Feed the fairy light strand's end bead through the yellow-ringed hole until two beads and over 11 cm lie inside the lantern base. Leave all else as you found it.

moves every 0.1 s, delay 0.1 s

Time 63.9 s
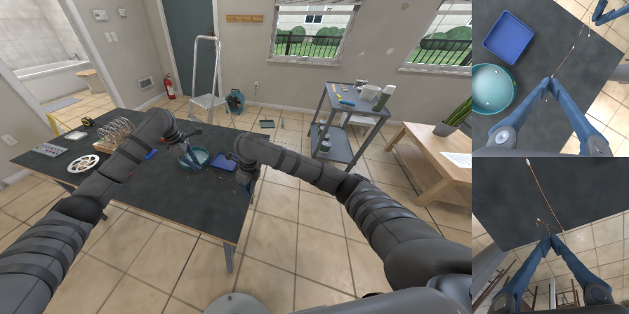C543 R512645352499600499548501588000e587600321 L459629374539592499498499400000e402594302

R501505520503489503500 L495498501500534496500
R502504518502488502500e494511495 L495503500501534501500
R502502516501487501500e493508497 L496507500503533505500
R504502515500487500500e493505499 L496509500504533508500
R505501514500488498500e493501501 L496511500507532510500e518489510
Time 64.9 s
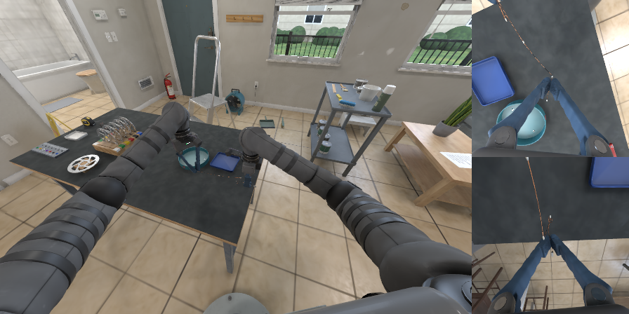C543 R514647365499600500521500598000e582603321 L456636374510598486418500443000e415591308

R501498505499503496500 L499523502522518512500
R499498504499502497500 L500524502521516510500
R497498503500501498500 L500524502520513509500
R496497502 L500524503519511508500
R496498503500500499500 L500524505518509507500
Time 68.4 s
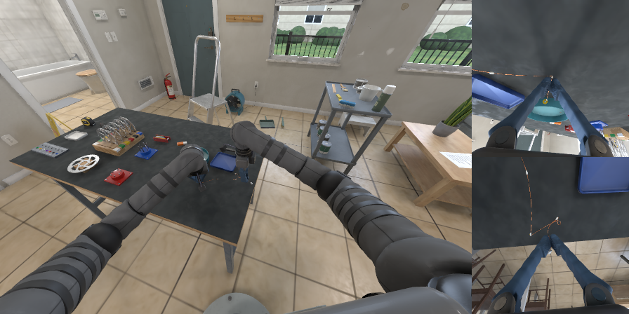C543 R511645370506600499525500597000e575598325 L455656380489592538403499475000e410614292

hold
hold
hold
hold
hold
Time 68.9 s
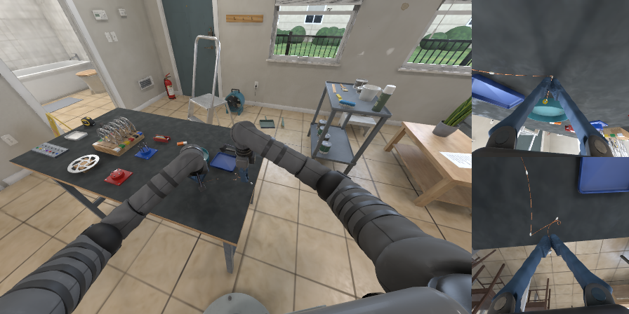C543 R511645370506600499525500597000e575598325 L455656380489592538403499475000e410614292

hold
hold
hold
hold
hold
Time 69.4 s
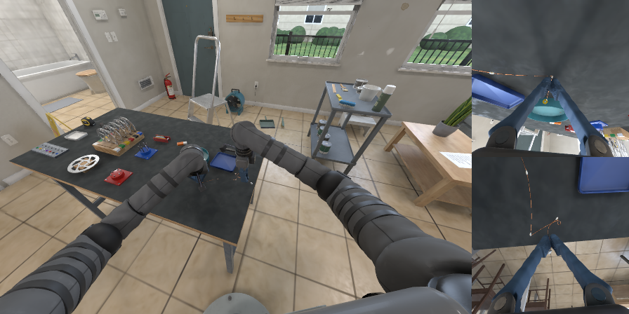C543 R511645370506600499525500597000e575598325 L455656380489592538403499475000e410614292

hold
hold
hold
hold
hold
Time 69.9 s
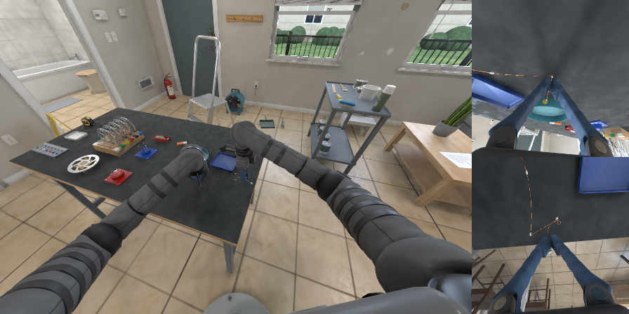C543 R511645370506600499525500597000e575598325 L455656380489592538403499475000e410614292

hold
hold
hold
hold
hold
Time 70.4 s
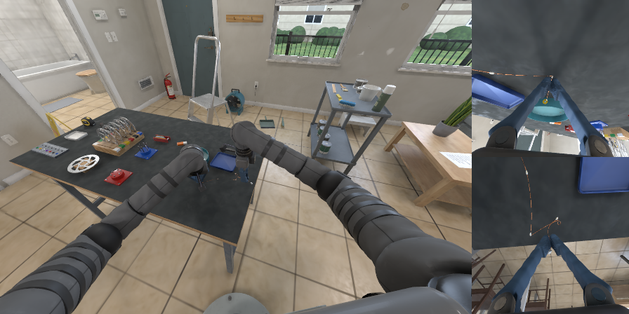C543 R511645370506600499525500597000e575598325 L455656380489592538403499475000e410614292

hold
hold
hold
hold
hold
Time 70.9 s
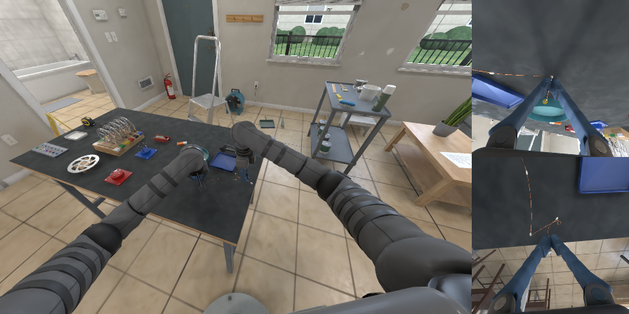C543 R511645370506600499525500597000e575598325 L455656380489592538403499475000e410614292

hold
hold
hold
hold
hold
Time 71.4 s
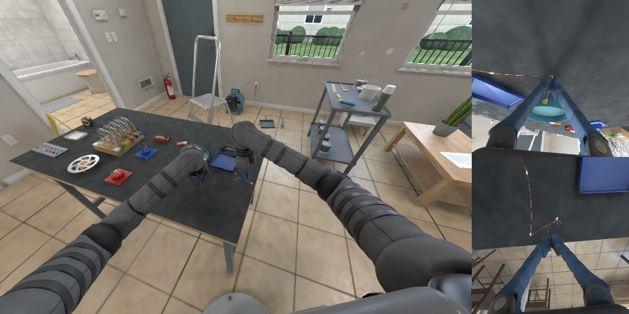C543 R511645370506600499525500597000e575598325 L455656380489592538403499475000e410614292

hold
hold
hold
hold
hold
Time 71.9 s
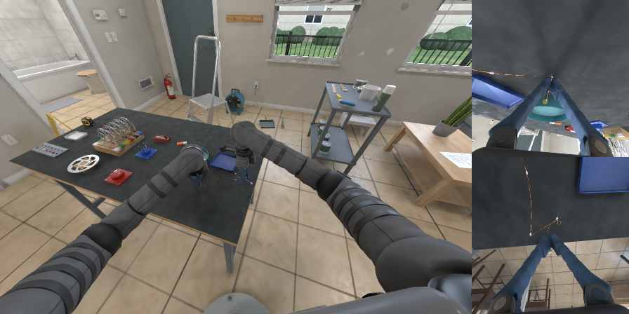C543 R511645370506600499525500597000e575598325 L455656380489592538403499475000e410614292

hold
hold
hold
hold
hold
